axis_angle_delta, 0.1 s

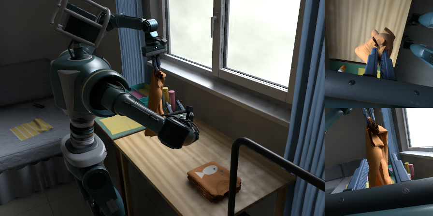R 382 -148 1112, 20 93 31, 98 -21 0, 43. L 403 15 1240, 5 -14 -99, -100 6 -6, 7. Base. Camera -272 -1196 1674, 45 79 -42, 86 -52 -5

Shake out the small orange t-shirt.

right position: -0.3 2.6 0.9; rotation: -0.36 0.15 -0.92 8.6; gripper: 4.0
left position: 0.0 0.0 0.0; rotation: 0.35 0.48 0.81 0.1; gripper: 0.6
base: 0.0 0.0 0.0
